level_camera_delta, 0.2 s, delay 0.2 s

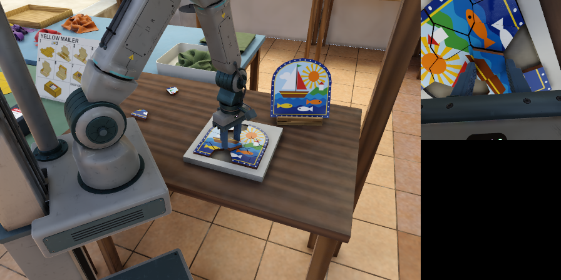R 44 641 807, 0 100 -1, -75 0 -66, 44. Base. Camera 690, -2 62 79, 100 3 0

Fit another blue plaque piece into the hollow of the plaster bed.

R500507500500500500489
